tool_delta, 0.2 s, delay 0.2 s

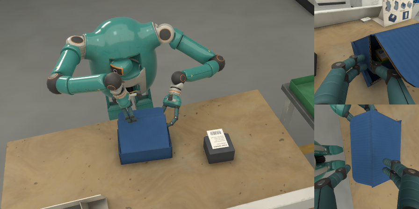R -178 1109 1118, 21 96 20, 15 17 -97, 75, tips 0 -47 145, 12 45 147, -12 45 147. L -21 1218 1135, -29 56 -78, -94 0 34, 0, tips 0 9 146, 12 -10 147, -12 -5 145. Base. Camera 2180, -4 69 72, 100 5 0

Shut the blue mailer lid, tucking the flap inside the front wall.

R531511527504488495501t500499500i500500500m500500500 L496498503499498501500t500477487i500524488m500508497 B500500500
